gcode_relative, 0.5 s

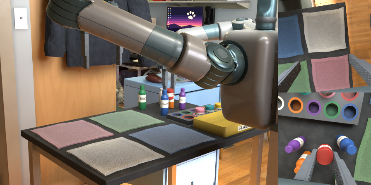R 674 -186 864, 1 0 -100, 3 100 0, 41. L 473 340 1073, 0 0 -100, 0 100 0, 128. Base. Camera -639 1108 1274, 75 -63 -22, -64 -77 1

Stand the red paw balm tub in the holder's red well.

T1 G91 G1 X-89.2 Y17.1 Z-0.6 A0.0 B0.0 C0.0 S35.7
T2 G91 G1 X0.0 Y-0.4 Z0.1
